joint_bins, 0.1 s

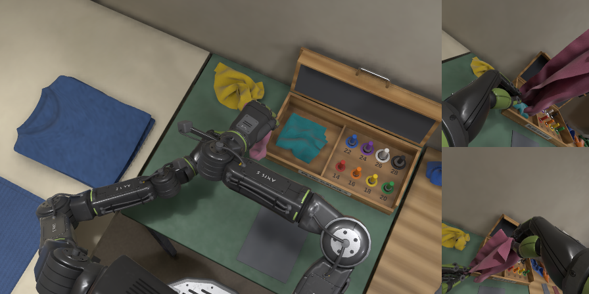R joints 109 10 -92 98 50 -95 94, 545 24 1194, 37 -7 -92, 91 -15 38, 0, tips 18 47 122, 23 60 125, 4 48 125, -12 49 122, -27 52 109. L joints 22 38 -46 111 -17 -30 142, 539 70 991, 47 -86 -19, -88 -48 0, 0, tips 14 -40 126, 22 -52 126, 3 -50 126, -13 -49 122, -28 -49 110. Torso joints 473. Base. Camera 84 -174 2371, 29 19 -94, 45 -89 -4

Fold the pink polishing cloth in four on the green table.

128 128 128 128 128 128 128 0 128 128 128 128 128 128 128 128 128 128 128 128 128 128 128 128 128 128 128 128 128 128 0 129 119 122 127 133 125 128 131 127 128 128 128 128 128 128 128 128 128 128
